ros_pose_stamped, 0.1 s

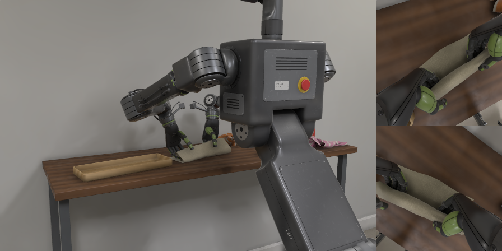R 478 -72 36, -81 14 -57, 58 9 -81, 9, tips 15 33 124, 21 58 125, 4 56 125, -12 63 122, -27 70 110. L 450 61 38, -76 -37 -54, -59 5 81, 31, tips 15 -24 124, 21 -71 125, 4 -69 125, -13 -69 121, -27 -71 109. Base. Camera -835 729 376, 88 -45 -16, -46 -89 0
right_pose: {position: {x: 0.4785, y: -0.0723, z: 0.0363}, orientation: {x: -0.619, y: -0.632, z: 0.266, w: 0.382}}
right_gripper: {position: 0.0092}
right_thumb: {thumb_x: 0.0151, thumb_y: 0.0329, thumb_z: 0.1239}
right_index: {index_x: 0.0207, index_y: 0.0578, index_z: 0.1252}
right_middle: {middle_x: 0.0044, middle_y: 0.0563, middle_z: 0.1251}
right_ring: {ring_x: -0.0123, ring_y: 0.0629, ring_z: 0.1215}
right_little: {little_x: -0.0273, little_y: 0.0696, little_z: 0.1096}
left_pose: {position: {x: 0.4501, y: 0.0611, z: 0.0382}, orientation: {x: 0.663, y: -0.573, z: -0.191, w: 0.442}}
left_gripper: {position: 0.0310}
left_thumb: {thumb_x: 0.0149, thumb_y: -0.0242, thumb_z: 0.1242}
left_index: {index_x: 0.0211, index_y: -0.0713, index_z: 0.1254}
left_middle: {middle_x: 0.0044, middle_y: -0.0691, middle_z: 0.1251}
left_ring: {ring_x: -0.0127, ring_y: -0.0692, ring_z: 0.1213}
left_little: {little_x: -0.0274, little_y: -0.0706, little_z: 0.1093}
base: {forward: 0.0000, left: 0.0000, turn_left: 0.000}

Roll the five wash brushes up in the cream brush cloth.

right_pose: {position: {x: 0.4786, y: -0.0721, z: 0.0364}, orientation: {x: -0.619, y: -0.633, z: 0.266, w: 0.382}}
right_gripper: {position: 0.0000}
right_thumb: {thumb_x: 0.0156, thumb_y: 0.0355, thumb_z: 0.1233}
right_index: {index_x: 0.0205, index_y: 0.0550, index_z: 0.1245}
right_middle: {middle_x: 0.0044, middle_y: 0.0562, middle_z: 0.1251}
right_little: {little_x: -0.0273, little_y: 0.0690, little_z: 0.1096}
left_pose: {position: {x: 0.4563, y: 0.0622, z: 0.0388}, orientation: {x: 0.674, y: -0.568, z: -0.190, w: 0.433}}
left_gripper: {position: 0.0355}
left_thumb: {thumb_x: 0.0150, thumb_y: -0.0214, thumb_z: 0.1241}
left_index: {index_x: 0.0211, index_y: -0.0727, index_z: 0.1253}
left_middle: {middle_x: 0.0044, middle_y: -0.0714, middle_z: 0.1249}
left_ring: {ring_x: -0.0129, ring_y: -0.0740, ring_z: 0.1213}
left_little: {little_x: -0.0274, little_y: -0.0751, little_z: 0.1094}
